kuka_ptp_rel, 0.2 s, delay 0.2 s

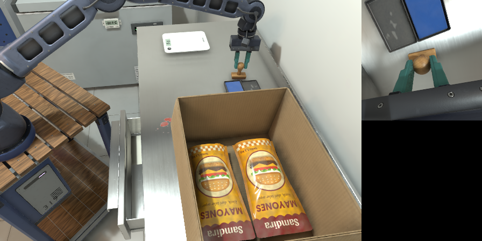R joints -70 60 -29 51 16 76 102, 679 707 965, 10 -14 -99, -80 -60 0, 29. Camera 1012 -146 1635, -39 52 -76, 79 61 0

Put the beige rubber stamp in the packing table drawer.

PTP_REL {A1 -2.13, A2 -6.13, A3 0.88, A4 8.89, A5 -2.06, A6 -4.07, A7 -6.68}
GRIP(0.0)
